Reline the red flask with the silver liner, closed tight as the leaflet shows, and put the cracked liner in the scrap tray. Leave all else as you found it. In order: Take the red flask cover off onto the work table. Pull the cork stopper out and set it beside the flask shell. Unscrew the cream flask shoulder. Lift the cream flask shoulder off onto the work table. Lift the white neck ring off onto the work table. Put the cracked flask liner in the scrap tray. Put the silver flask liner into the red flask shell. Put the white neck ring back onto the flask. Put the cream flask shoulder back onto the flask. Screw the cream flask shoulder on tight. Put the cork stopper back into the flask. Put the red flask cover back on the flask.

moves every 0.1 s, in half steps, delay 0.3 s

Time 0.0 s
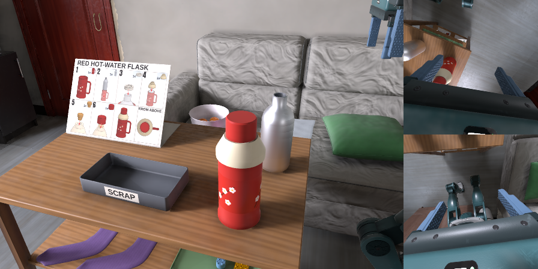C528 R608551450500600499516501599110e644510515 L576534367500600501484501401110e627497314

hold
B505501504
B517502514
B533504526
B546507537
B554509544
B555509545
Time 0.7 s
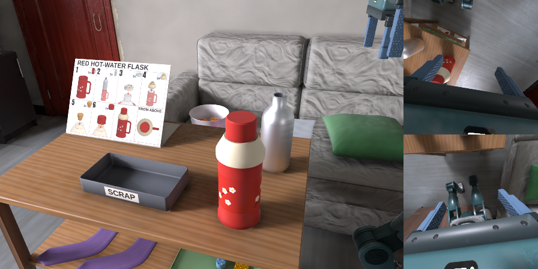C528 R605551448499600499515501599110e640510515 L575534365500600501485500401110e626497313

B550507541
B539505532
B523503519
hold
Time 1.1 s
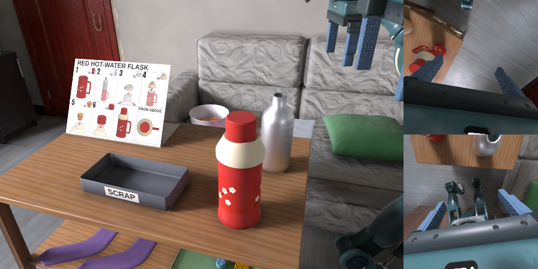C528 R575551437500600499501501600110e606510508 L556534350500600501499501400110e616497307

hold
hold
hold
hold
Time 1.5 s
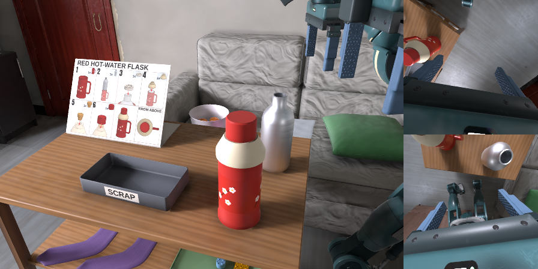C528 R565551432500600500497500600110e588510503 L550534344500600501503501400110e611497303

hold
hold
R488500493 L491518512499492491500e476508508
R475500486502500501487 L481540523502482479500e446518513
R464502482 L469562537504470467500e417534522
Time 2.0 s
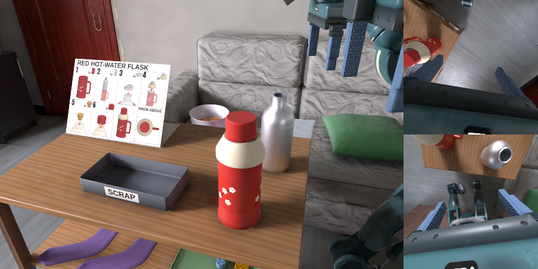C528 R566551432500600499497501600110e589510503 L551534345500600501503501400110e611497303

R460500481 L462576548509462460500
R454500476 L462584556512460457500e407552537
R447500471 L458582559514460458500e411564532
R444500468 L456582558518460460500e414582523
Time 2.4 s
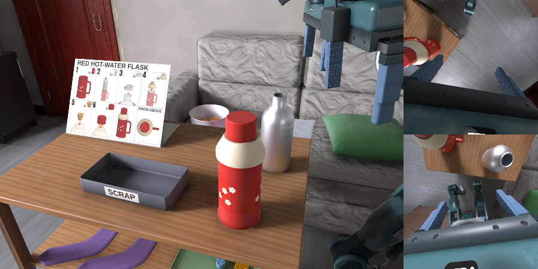C528 R562551430500600500497500600098e586509500 L547541349513599502515500401110e601501306

R444500468 L456582558521458461500e423594518
R444500468 L456582560525458462500e434600516
R444500468 L453580561529458464500e445606515
R444500468 L454580559532458467500e454616508
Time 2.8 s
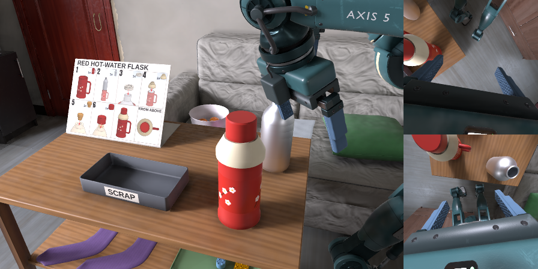C528 R551551424500600500497500600097e581509492 L539558361540590519543500410110e582514313

R441500469500500500500 L454582558533458470500e466624504
R444502468 L457586552537456471500e482626495
R444504468 L459590546539456472500e498630495
R445508470 L464594538541456477500e511632487
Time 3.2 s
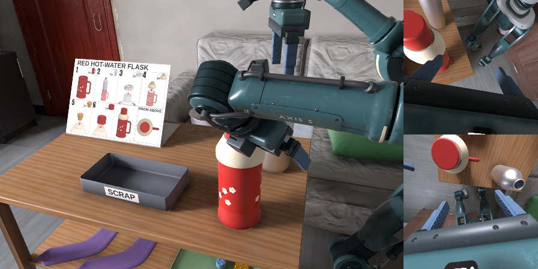C528 R539551418500600500497500600097e575510482 L529575374552570549569500427110e570537317

R449512472 L471596532544456480500e525634486
R459518478 L476596523544456485500e539636487
R470520482 L481592516543458489500e548630497
R482528491 L488580508535464492500e548608503
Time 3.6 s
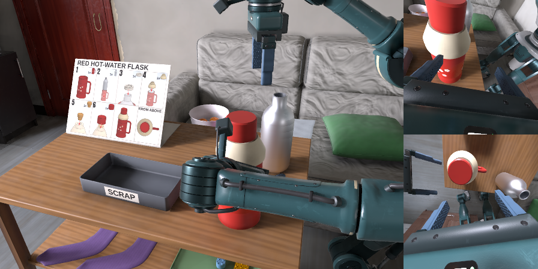C528 R527552411500600500497500600097e571512470 L521594384544542579588499452110e568564316

R491528495 L492560503526474495500e537576510
R496518499 L496532500514486497500
hold
hold
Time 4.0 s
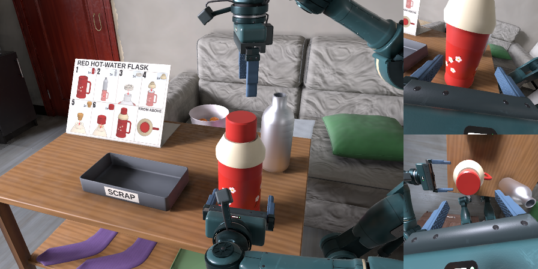C528 R520557408500600501497499600097e568516464 L517613388521512597598500479110e577590316

hold
hold
hold
L501498503
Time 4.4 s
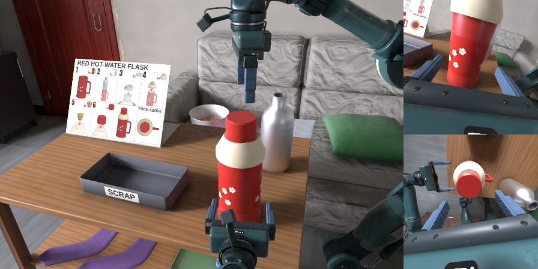C528 R519559407500600500497500600097e568517464 L516617388515505599599499485110e579595317

hold
hold
hold
R496514499498508499500 L498510516502500501500
R493530497498514499500 L497518537e497520535
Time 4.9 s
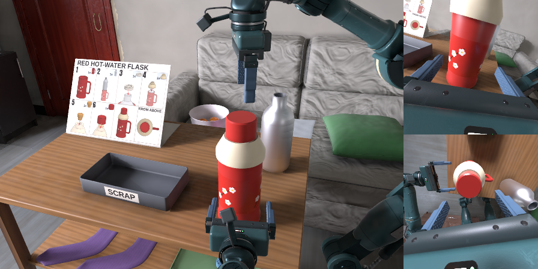C528 R519559407500600500497500600097e568517464 L517616388515505599599499485110e579595316

R490546498500518500500 L498520555e497528546
R493552497500516500500 L501516560e499524542
R494554498500512500500 L503510555
R496554499500508500500 L504506546
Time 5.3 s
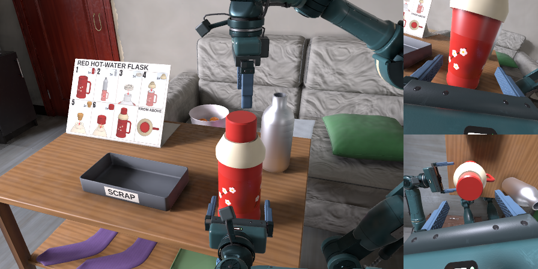C528 R519562407500600500501500600097e567518464 L516618392515505599599500485110e579597320

R498552499 L504502540
R500548500500502500500 L507502539
R500540500 L505502536
R500530500 L505502532
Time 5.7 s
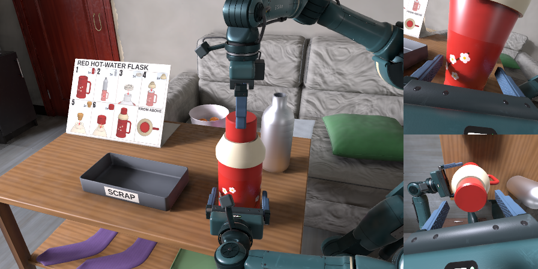C528 R517574407500600500511500599097e565523465 L517621404515505599599500485110e578600327

R500516500 L503500520
hold
L500500500499500502500
R500500500500500500460 L501500498499500502460
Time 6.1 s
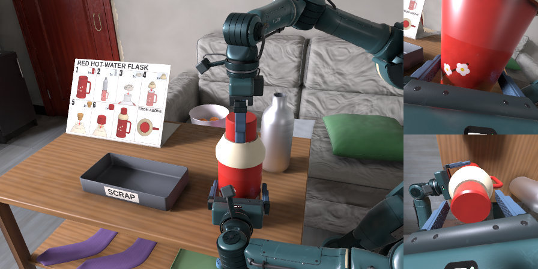C528 R518582407500600500512500599097e563526467 L518621411515505599599500485110e578601330

R500500500500500500460 L501500498500500500460
R500500500500500500460 L500500500500500500460
R500500500500500500460 L500500500500500500490
R500500500500500500460 L500500500500500500490
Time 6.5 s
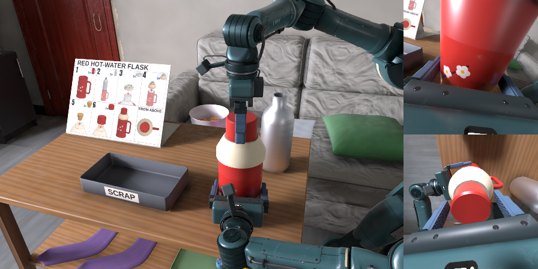C528 R517582407500600500512500599089e563526467 L518621412515505599599501485105e578602331

R500500500500500500490 L500500500500500500490
R500500500500500500490
R500500500500500500490
hold
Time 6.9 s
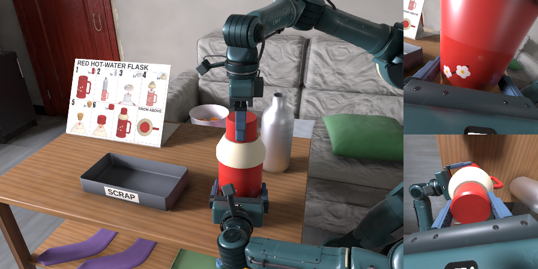C528 R518582407500600500512500599069e563527467 L518621412515505599599501485105e578602330

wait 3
R500474500
R499446502
R496418509e515464493
R491414522e518462498
R480444557500502500500
R470488591500504500500
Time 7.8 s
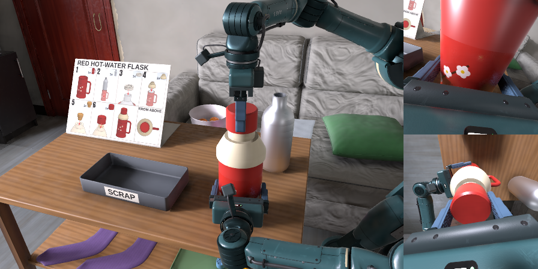C528 R517575407500600500512500599069e564525466 L518621412515505599599501485105e578602330

R462514610500504500500
R463520608500504500500
R464520606501504498500
R463520608501506498500
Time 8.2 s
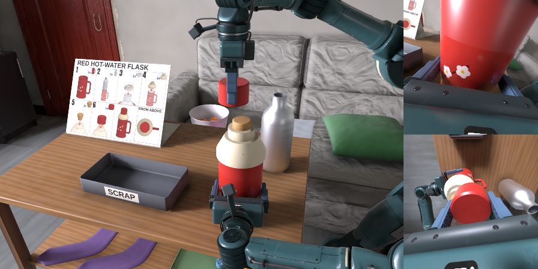C528 R513566421500600500514500599069e567520471 L518621411515505599599501485105e578601331

R463520608500506500500e509514544
R463520608
R464524606500504500500
R465534602500504500500
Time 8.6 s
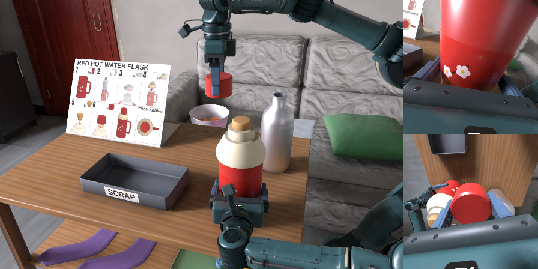C528 R505570444501600499517500599069e567524484 L518621411515505599599501485105e579601331

R469552593502504501500
R471570581502504501500
R478590562
R484602543
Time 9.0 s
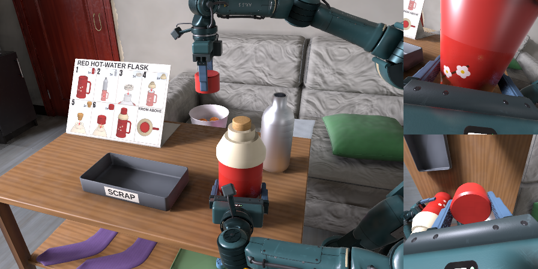C528 R498576466501600499520501598069e568529491 L518621411515505599599501485105e579601330

R491610522
R495612509
R499616502e496548505
R500616500e494548498
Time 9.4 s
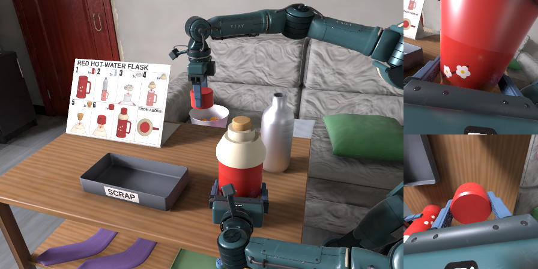C528 R494596478501600500521500598069e567538495 L518621411515505599599501485105e579601330

R500614500e493548491
R500610500e490552486
R500592500499502502500e494552489
R500568500e494540489
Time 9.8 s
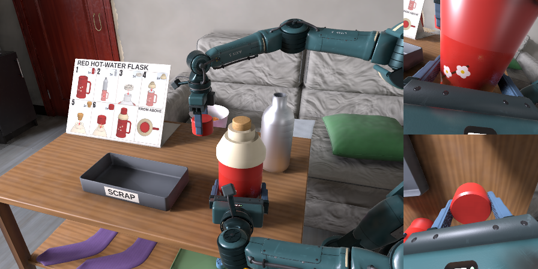C528 R494620479501600500521500598069e566549496 L518621411515505599599501485105e579601330

R500534500
R499512497
hold
hold
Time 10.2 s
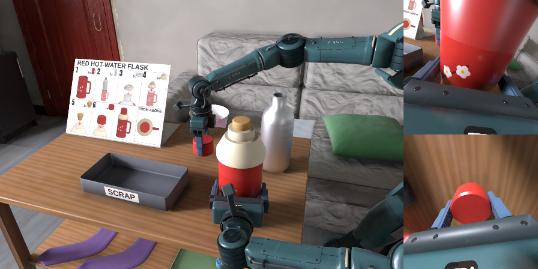C528 R494638479500600500522500598069e564559493 L518621411515505599599501485105e579602330

R500508500
R500516500
R500520500
R500518500
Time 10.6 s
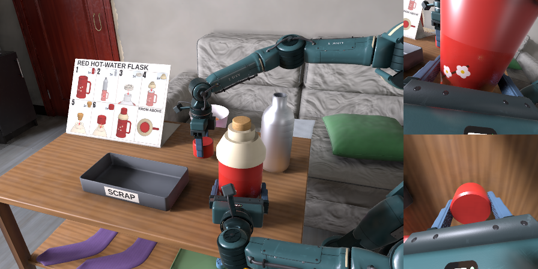C528 R494638478500600500522500598069e564560492 L518621411515505599599501485105e578601330

R500512500
R500504500500500500528
hold
hold
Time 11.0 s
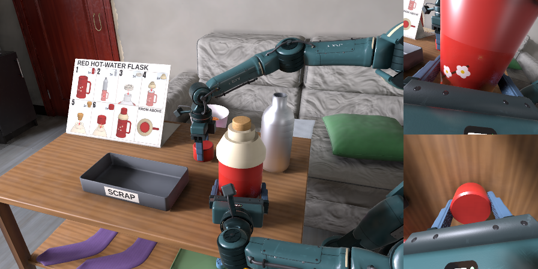C528 R494642478500600500522500598069e564562491 L518621411515505599599501485105e578601330

hold
hold
hold
R499496502
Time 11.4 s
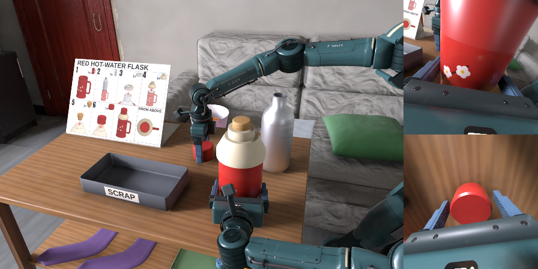C528 R494643478500600500522500598095e564563491 L518621411515505599599501485105e578602330

R499476502
R500450500
R500418500500498500500
R501398498500496500471
R502388494500494500500
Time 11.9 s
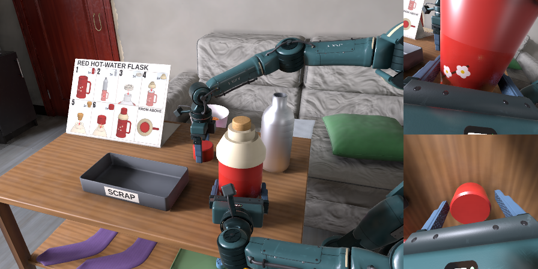C528 R494641479500600500521500598097e564562492 L518621411515505599599501485105e579602330

R506388485501492498500
R511392472501492498500
R515398456500492500500
R520408441500492500500
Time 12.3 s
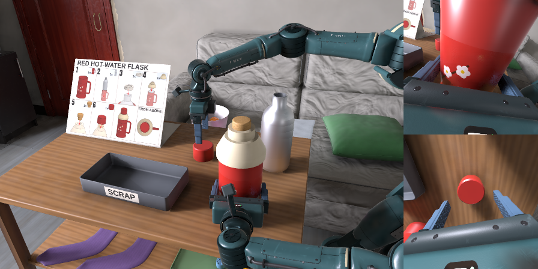C528 R494621478499600500519501598087e566551496 L518621411515505599599501485105e578601331

R525418428501492498500e503450482
R528430414501492498500e501454475
R530440409500492500500e500460472
R535450404498492499500
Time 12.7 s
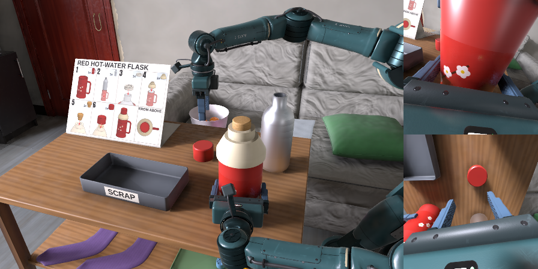C528 R497599470500600500513500599068e568540496 L518621411515505599599501485105e578601331

R533452403498492499500
R533452401500492500500
R533452401500494500500
R533452401500494500500
